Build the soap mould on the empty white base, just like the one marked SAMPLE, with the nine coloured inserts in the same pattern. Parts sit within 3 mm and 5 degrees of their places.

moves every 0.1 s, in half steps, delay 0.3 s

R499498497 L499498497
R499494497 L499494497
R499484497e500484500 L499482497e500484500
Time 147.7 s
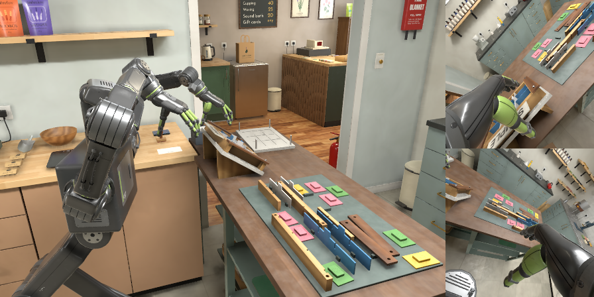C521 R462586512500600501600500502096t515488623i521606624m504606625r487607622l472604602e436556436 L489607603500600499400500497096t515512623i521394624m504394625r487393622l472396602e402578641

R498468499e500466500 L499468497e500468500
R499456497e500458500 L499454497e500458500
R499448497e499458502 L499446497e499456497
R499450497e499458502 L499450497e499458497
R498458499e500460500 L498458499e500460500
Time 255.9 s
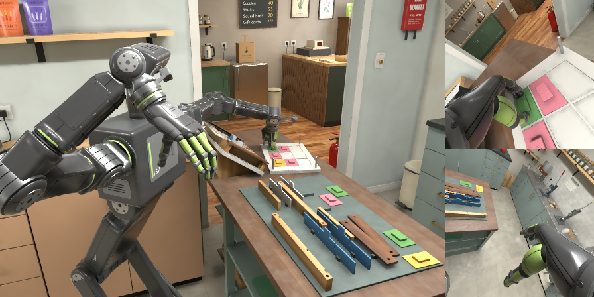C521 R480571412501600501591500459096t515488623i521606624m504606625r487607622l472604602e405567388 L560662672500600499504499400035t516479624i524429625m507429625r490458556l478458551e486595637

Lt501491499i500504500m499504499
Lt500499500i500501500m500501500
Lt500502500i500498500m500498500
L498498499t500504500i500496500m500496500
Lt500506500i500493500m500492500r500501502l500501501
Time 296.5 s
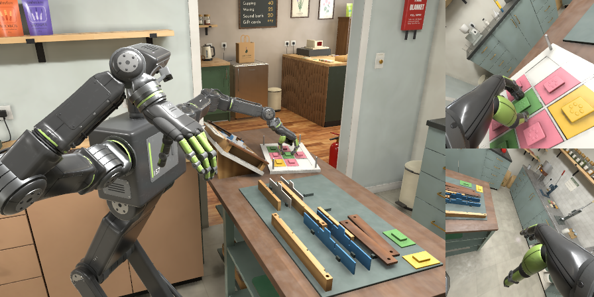C521 R480571412501600501591500459096t515488623i521606624m504606625r487607622l472604602e405567388 L576661650500600498400500501032t515478624i523431625m506430626r490457556l478458551e481591639

L498436499i500498501r500502506l501502505
L498444499l500500503
L498460499r500500504l500500503
L499478497r500500502l500500502
L499490497r500500502
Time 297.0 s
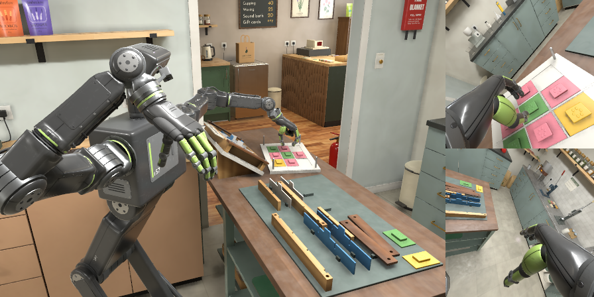C521 R480571412501600501591500459096t515488623i521606624m504606625r487607622l472604602e405567388 L576647650501600498400501501035t515478624i523428625m506428626r490460562l478460556e478589640

Lr500500502
Lr500500502l501500501
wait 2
Ll500501501 B503498495
B511490481
B521480464
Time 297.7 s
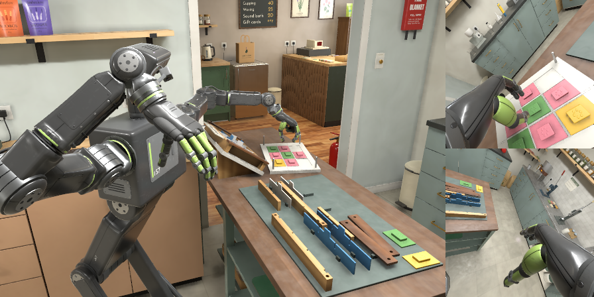C521 R480571412501600501591500459096t515488623i521606624m504606625r487607622l472604602e405567388 L576645650501600498400501501035t515478624i523428626m506428626r490460566l479460559e478589640

B529473450
B533470444
B531471446
B525477457
B514487475
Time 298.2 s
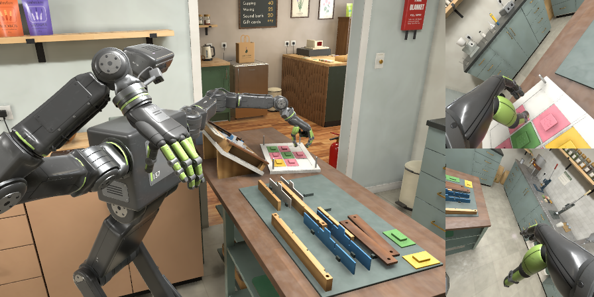C521 R472571394501600501586500448096t515488623i521606624m504606625r487607622l472604602e392568378 L596645619501600498401501513035t515478624i523428626m506428626r490460566l479461560e501589617

hold
hold
hold
L504500493500500500500
hold
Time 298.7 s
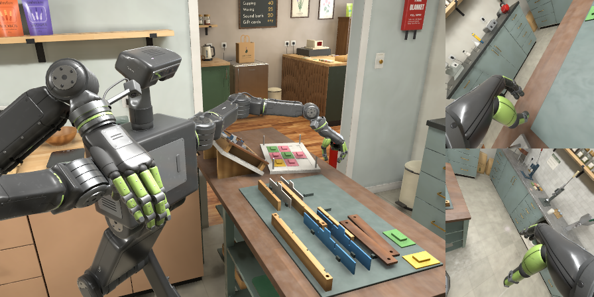C521 R463572378501600501580500440096t515488623i521606624m504606625r487607622l472604602e384567372 L610644588500600499403500523035t515478624i523428626m506428626r490460566l479461560e512589602

hold
hold
hold
hold
hold
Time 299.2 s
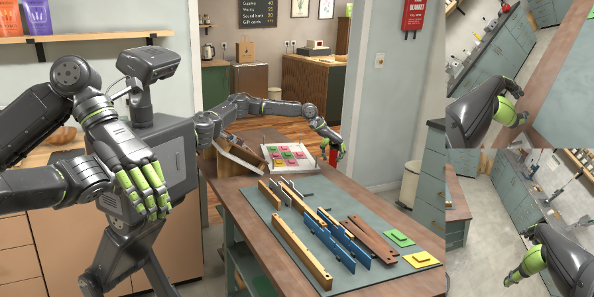C521 R464572378501600501580500440096t515488623i521606624m504606625r487607622l472604602e385567372 L611645589500600499403501523035t515478624i523428626m506428626r490460566l479461560e512589602

L499488490500498500500
L504476476
L508472448500494500500
L514476421500488500500
L521482403500486500500
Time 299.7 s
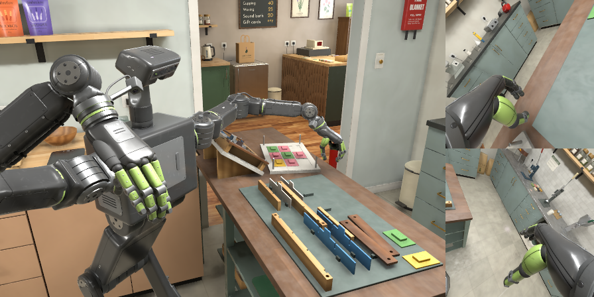C521 R463571379501600501580500440096t515488623i521606624m504606625r487607622l472604602e385567372 L611643588500600498403501522035t515478624i523428626m506428626r490460566l479461560e513589601

L524488396500486500500
L521492392500484500500
L521494392500484500500
L521496392501484498500
L521496392501486498500
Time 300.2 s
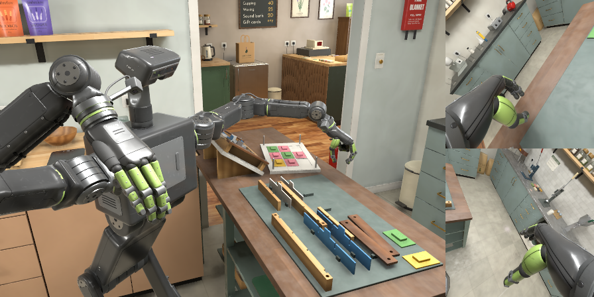C521 R463571379501600501580500440096t515488623i521606624m504606625r487607622l472604602e385567372 L616639565500600498401500511035t515478624i523428626m506428626r490460566l479461560e522591596

L520496393500486500500
L520496393500484500500
L520498393500484500500e560512424
L520498393500484500500
L519498395500486500500
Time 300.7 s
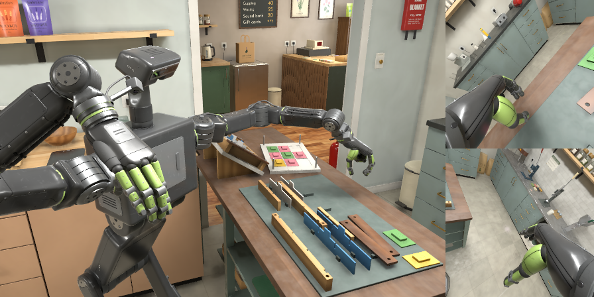C521 R464571379501600501580500440096t515488623i521606624m504606625r487607622l472604602e385567372 L622639536500600499400500497035t515478624i523428626m506428626r490460566l479461560e539596580

L517502394500486500500
L519508395500484500500
L519516395501486498500
L518530401501486498500
L516544410500486500500
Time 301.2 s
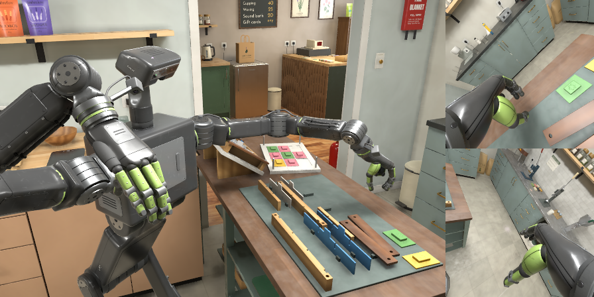C521 R463571379501600501580500440096t515488623i521606624m504606625r487607622l472604602e385567372 L628639506499600499402499482035t515478624i523428626m506428626r490460566l479461560e552599555

L513560430500490500500
L509568451499494497500
L502556475e499516461
L500536493e498512482
L499516502500500500500e498510489
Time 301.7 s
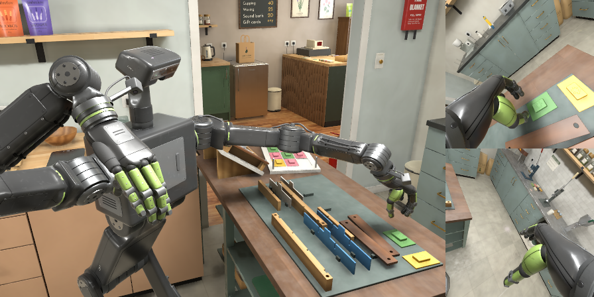C521 R463572378501600501580500440096t515488623i521606624m504606625r487607622l472604602e385567372 L634651482499600499404499471035t515478624i523428626m506428626r490460566l479461560e555605529

Le499502494
hold
hold
hold
hold
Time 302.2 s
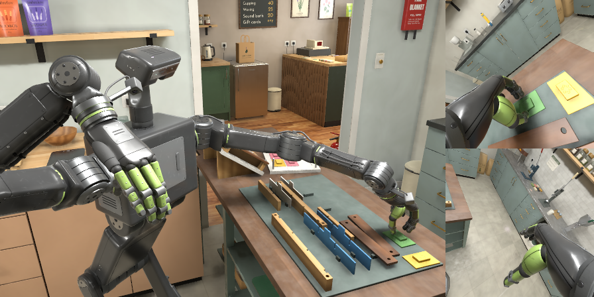C521 R463571379501600501580500440096t515488623i521606624m504606625r487607622l472604602e385567372 L634659480499600499405499470035t515478624i523428626m506428626r490460566l479461560e555606527

hold
L498498503
L498500506
hold
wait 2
L499500502
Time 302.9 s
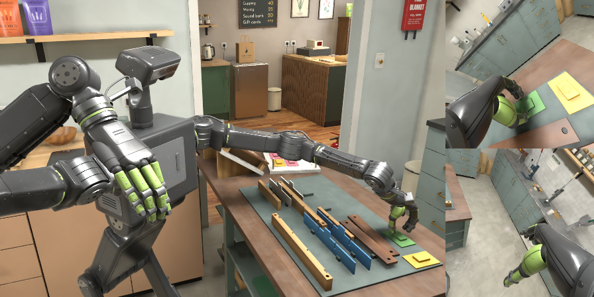C521 R463571379501600501580500440096t515488623i521606624m504606625r487607622l472604602e385567372 L634659480499600499405499470035t515478624i523428626m506428626r490460566l479461560e555606528

L499504502
L498508503499500497500
L498508503
L498508503
L499508502
L499510502
L499510502
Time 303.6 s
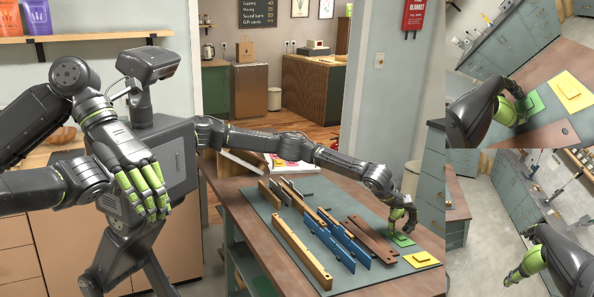C521 R463571379501600501580500440096t515488623i521606624m504606625r487607622l472604602e385567372 L634662481500600499405500470035t515478624i523428626m506428626r490460566l479461560e555607528

L497508501
L497506501
L499496502
L499496502
hold
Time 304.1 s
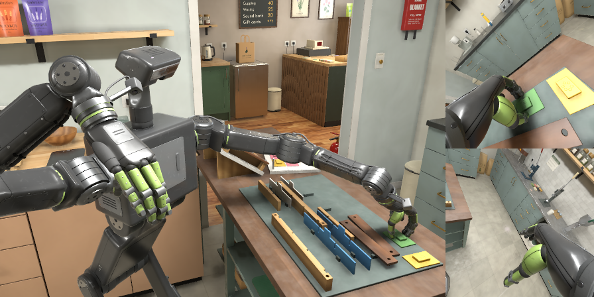C521 R463571379501600501580500440096t515488623i521606624m504606625r487607622l472604602e385567372 L634664481501600499405500470036t515479624i523428626m506427626r490460566l479461560e555608528

hold
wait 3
L497500501
L496504502
L496506502
L499498502
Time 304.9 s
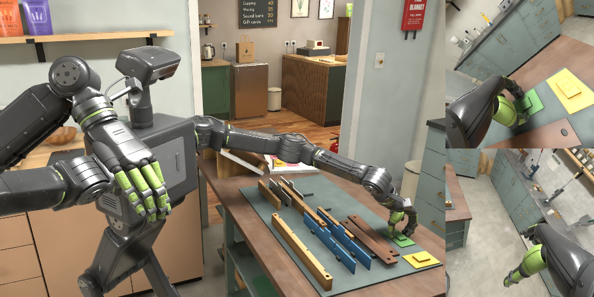C521 R463571379501600501580500440096t515488623i521606624m504606625r487607622l472604602e385567372 L634664481500600499405500470036t515479624i523428626m506427626r490460566l479461560e555608528

L499496502m500502499
Li501499500
hold
hold
Lt501499501
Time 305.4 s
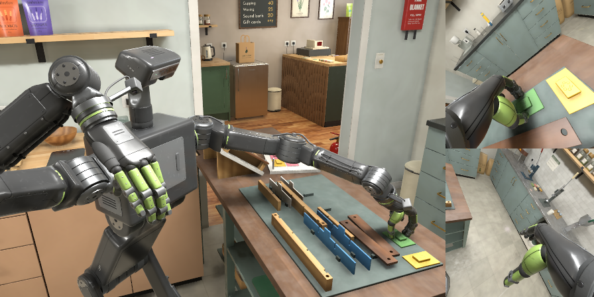C521 R463571379501600501580500440096t515488623i521606624m504606625r487607622l472604602e385567372 L634664481500600499405500470037t515479624i524428626m506428625r490460566l479461560e555608528

Lt500499500
L499500502
L499504502
L497506501
L499498502
Lm500500501
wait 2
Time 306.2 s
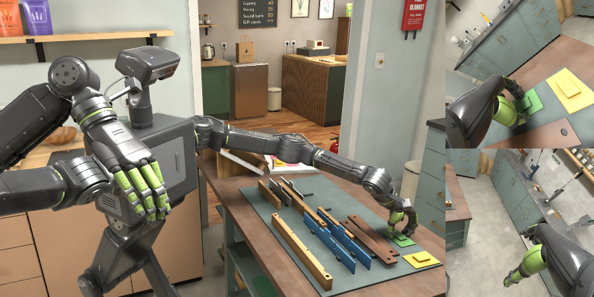C521 R463571379501600501580500440096t515488623i521606624m504606625r487607622l472604602e385567372 L634664481500600499405500470036t515479624i524427626m506428625r490460566l479461560e555608527

hold
Lm500499501
Lt500496500i500506500m500505500
hold
Lt500501500i499506500m500505500
Li499501499m500505500
Lm500505500
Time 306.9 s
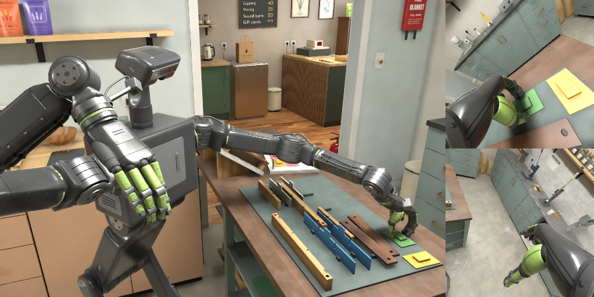C521 R463571379501600501580500440096t515488623i521606624m504606625r487607622l472604602e385567372 L634663481501600499405500470032t515478624i524430626m506432625r490460566l479461560e555608528

Lm500505500
Lm500505500
Lt501498500m500501500
Lt501491499i500502500m500502499r500500499l500500499
Lt501490499i500503500r500500497l501500497
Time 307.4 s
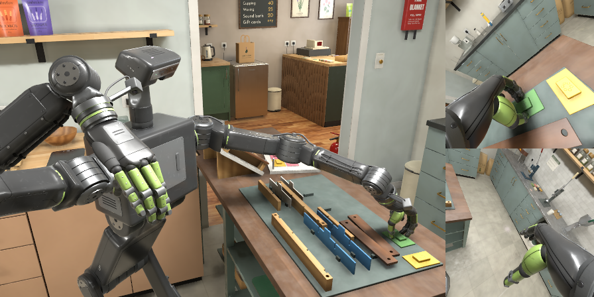C521 R463571379501600501580500440096t515488623i521606624m504606625r487607622l472604602e385567372 L634664481500600499405500470030t515480624i523431625m506439625r490460566l479461560e555608528

L499496502t501492499
L499488502r500500497l501500497
L499476502500500500500t500493498i500503499m500506498r500500497l500499498
L499462502t500492498
L497460501t499491498i500503499m499507497r500499498l500499498
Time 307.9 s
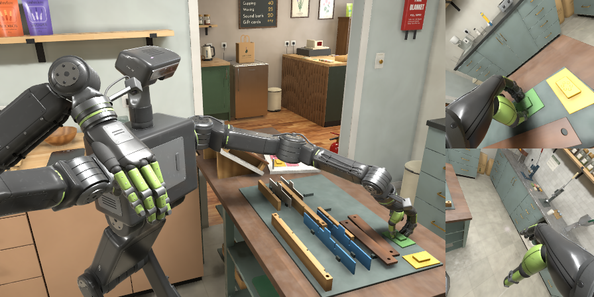C521 R463571379501600501580500440096t515488623i521606624m504606625r487607622l472604602e385567372 L634663481500600499405500470024t516475624i523434625m506438625r490460563l479461557e555608528

L497468501t499490498m499508497r500499498
L497480501t500489498i499503500r500499497l500499498
Lt500488498i499504500m500509497l500499498
L499496502t500487497i499505499r499499498
hold
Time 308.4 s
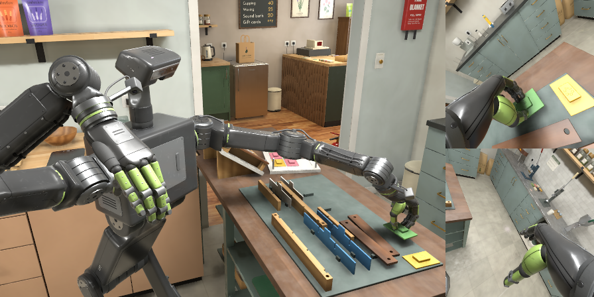C521 R463571379501600501580500440096t515488623i521606624m504606625r487607622l472604602e385567372 L634655481500600499405500470022t516474624i523436624m506439625r490459559l479459554e555605529

Lt500486497m499510496r500499498l500499499
hold
hold
L497484501
L498466503
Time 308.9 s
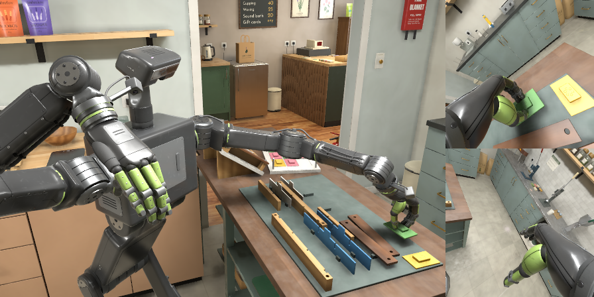C521 R463571379501600501580500440096t515488623i521606624m504606625r487607622l472604602e385567372 L634655481500600499405500470021t516474624i523437625m506439626r490458557l478458552e555605529

L496440509
L493426522500502500500
L485432548500504500500
L477452574499504502500e495478583
L473474595499506502500t499486496i500504499r499499499l500500499e485490603
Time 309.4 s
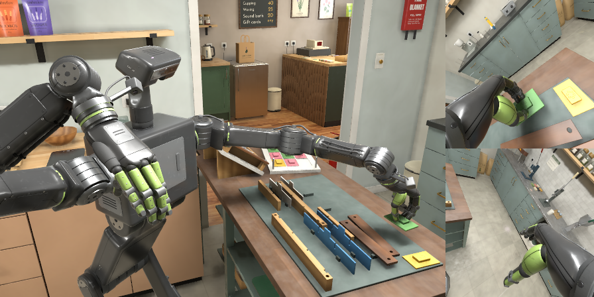C521 R463571379501600501580500440096t515488623i521606624m504606625r487607622l472604602e385567372 L634644482500600499404500471021t516474624i523437625m506439626r490458556l478458551e556601532

L470490607500508500500e476502609
L470496610500508500500e467500608
L469500609501508503500e460498600
L468496606499508502500e453492596
L468496606500506500500e450486589
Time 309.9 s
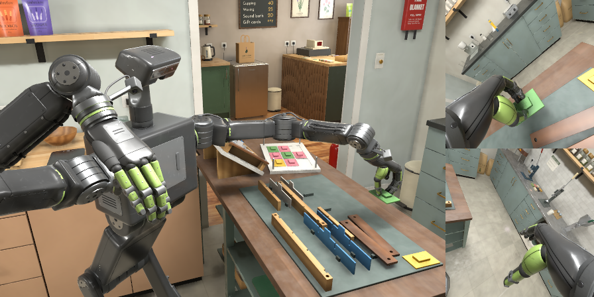C521 R463571379501600501580500440096t515488623i521606624m504606625r487607622l472604602e385567372 L626638511500600499403500477021t515474624i523437625m506439626r489457556l478458551e551598560

L468498606500506500500
L468496606499508502500
L468496606500508500500
L468498606500508500500
L468496606501508503500
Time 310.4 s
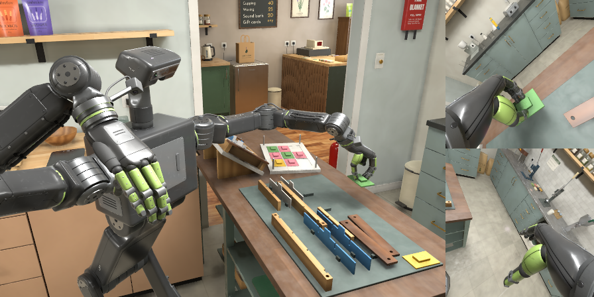C521 R463571379501600501580500440096t515488623i521606624m504606625r487607622l472604602e385567372 L618637537500600499401500483021t515474624i523437625m506439626r489457556l478458551e536595584

L466496605501506503500
L466496605500506500500
L465496607500508500500
L467496608500508500500
L468498606500506500500e445492526
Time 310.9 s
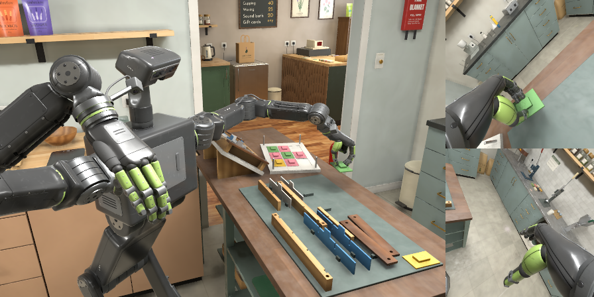C521 R463571379501600501580500440096t515488623i521606624m504606625r487607622l472604602e385567372 L610637566499600499400499490021t515474624i523437625m506439626r489457556l478458551e517589599

L469498604500506500500
L469496604500508500500
L466498605500508500500
L468496603500508500500
L468500603502508501500t498486497
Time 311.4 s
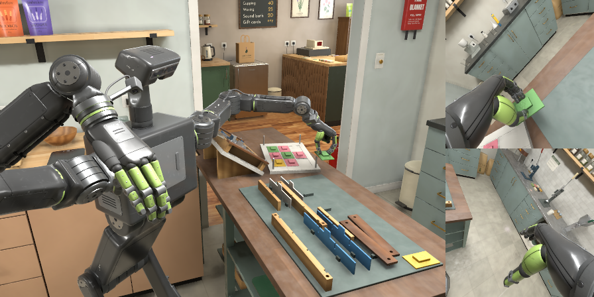C521 R463571379501600501580500440096t515488623i521606624m504606625r487607622l472604602e385567372 L602637596500600499400500497021t515474624i523437625m506439626r489457556l478458551e502586606

L469508602500506500500
L474528586500506500500
L480550566
L486570539503504499500
L493580517
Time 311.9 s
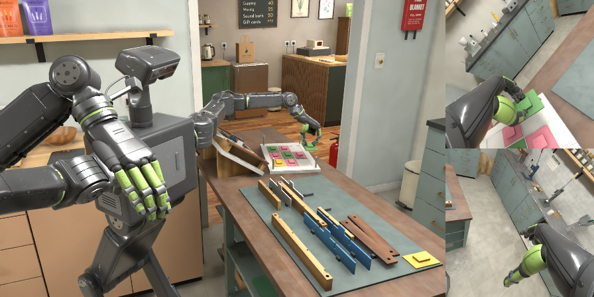C521 R463571379501600501580500440096t515488623i521606624m504606625r487607622l472604602e385567372 L593641623500600498400500503021t514475624i523437625m506439626r489457556l478458551e497590607

L498564503
L498540499
L498516499t501486496i500503499m500510496
hold
hold
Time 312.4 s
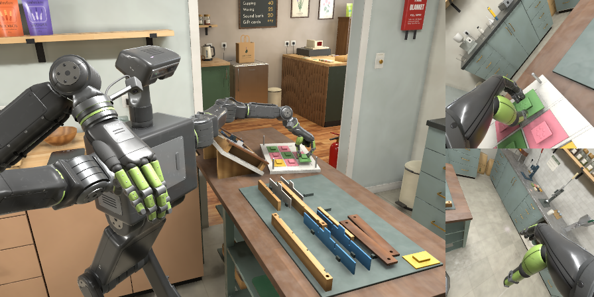C521 R463571379501600501580500440096t515488623i521606624m504606625r487607622l472604602e385567372 L592658629500600499400500505021t514475625i523437625m506439626r489457556l478458551e499596607

L499498497
hold
hold
hold
hold
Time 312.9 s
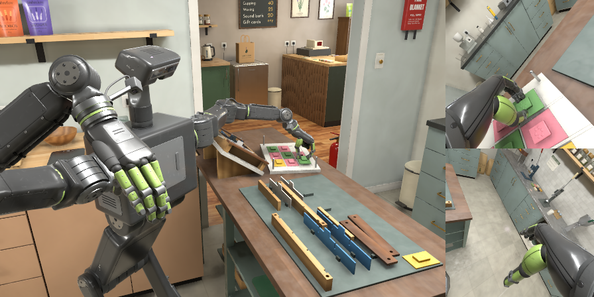C521 R463571379501600501580500440096t515488623i521606624m504606625r487607622l472604602e385567372 L592659629500600499400500505021t514474624i524437625m506439626r489457556l478458551e499596607

hold
L499496494
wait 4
L499498497498498499500
L501500496498496499500
L501500496500494500500
L499502497
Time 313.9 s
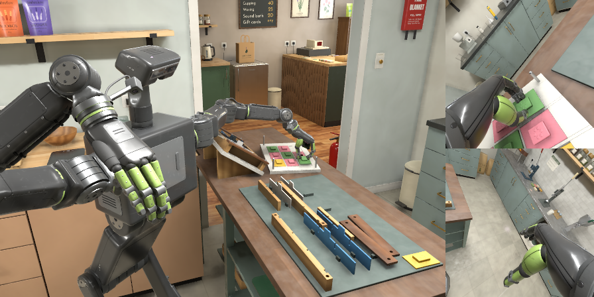C521 R463571379501600501580500440096t515488623i521606624m504606625r487607622l472604602e385567372 L592659629500600499400500505021t514474624i524437625m506439626r489457556l478458551e499596607

L499506497
L499508497
L499506497
L499502497t502486496i499503499
L499500497
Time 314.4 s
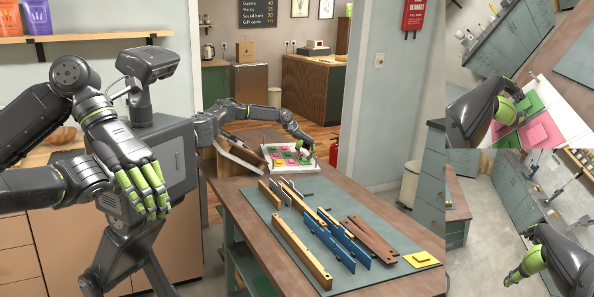C521 R463571379501600501580500440096t515488623i521606624m504606625r487607622l472604602e385567372 L592661628500600498400500502021t514474624i524437625m506439626r489457556l478458551e499596607

hold
hold
hold
hold
L498500499
hold
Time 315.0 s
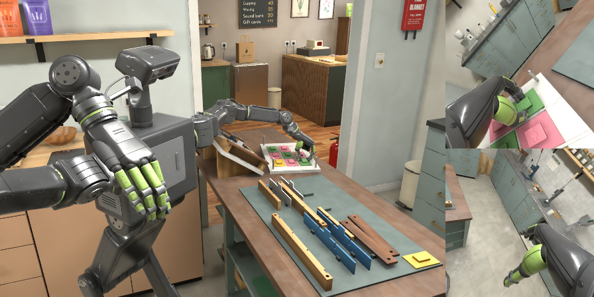C521 R463571379501600501580500440096t515488623i521606624m504606625r487607622l472604602e385567372 L592662628500600498400501502021t515474624i523437624m506439626r489457556l478458551e499596607

hold
Lt500493499i500502500m500505498
Lt500501500i500501500m500501500
Lt500502500i500498500m500498500
Lt500504500i500496500m500496500
Lt500505500i500492500m500488500r500501502l500501501
Lt500506500m500487499r501504504l501503503
Li501494500m500489499r500501505l501503504
Lt500499500i501495501r500501503l501501506
L499494497t500497500m500501500r500499505
L499486497m500504500l500500503
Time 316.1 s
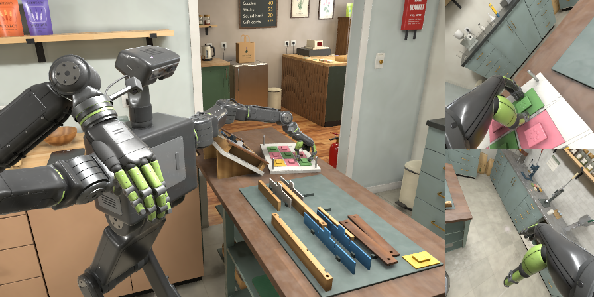C521 R463571379501600501580500440096t515488623i521606624m504606625r487607622l472604602e385567372 L592662628500600498400500502038t515481624i523430624m506427625r490460559l478460553e499596607

L501472498i500500501m500504500l500500502
L500454500i500502500m500502501r500500502
L498444499l501500501
L498440499r500501501
L499446497r500501501
